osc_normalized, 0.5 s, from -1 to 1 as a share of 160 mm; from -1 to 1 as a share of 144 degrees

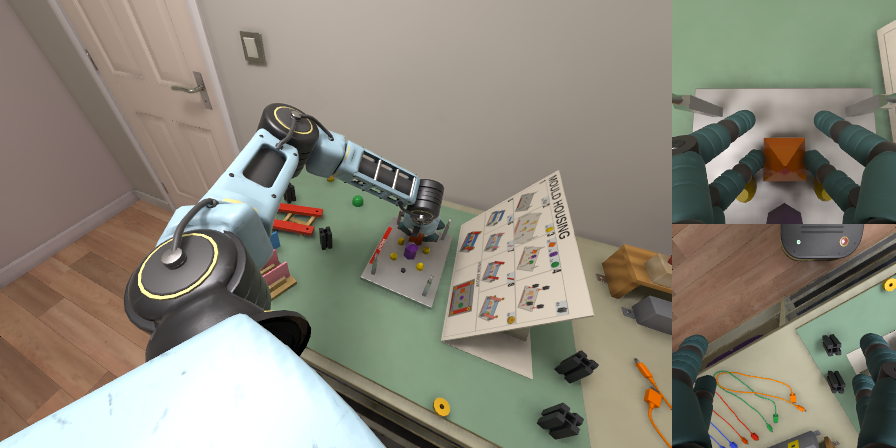R 358 -201 301, 0 0 -100, 0 100 0, 112, tips 19 -66 131, 19 66 131, -19 66 131, -19 -66 131. L 586 364 60, 44 23 -87, 46 -89 0, 43, tips 19 30 131, 19 -29 131, -19 -23 132, -19 24 132. Base. Head 56 45. Camera 99 68 605, 40 58 -71, 83 -56 0

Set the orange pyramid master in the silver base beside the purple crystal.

[0.000, 0.000, 0.000, 0.000, 0.000, 0.000, -1.00, 0.000, 0.000, 0.000, 0.000, 0.000, 0.000, 0.000, 0.000, 0.000, 0.000, 0.000, 0.000, -0.001, 0.000, -0.025, -0.001, -0.001, 0.000, 0.22, 0.000, 0.000, 0.000, 0.000, 0.000, 0.000, 0.000, -0.061, 0.018, 0.000, 0.060, 0.018, 0.000, 0.000, 0.000, 0.000, 0.000]
